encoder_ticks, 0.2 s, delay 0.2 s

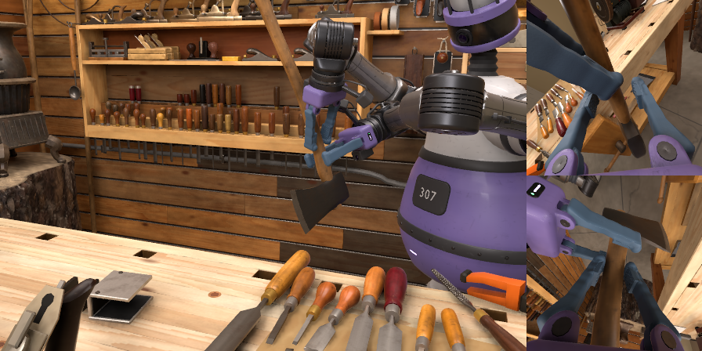R joints 123 -4 -107 67 -57 105 -49, 468 -4 197, -5 -32 -95, 91 36 -17, 30. L joints 102 4 -99 120 34 -115 99, 463 -1 157, 94 14 -31, 6 -97 -24, 54. Torso joints 167. Camera 970 898 373, -38 -90 -24, -92 39 0
3451,2007,826,2814,1395,3246,1491,30,3210,2095,927,3408,2437,736,3176,54,167

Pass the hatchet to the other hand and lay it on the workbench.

3454,2009,829,2814,1396,3248,1489,0,3437,1997,890,3459,2750,735,3415,55,167
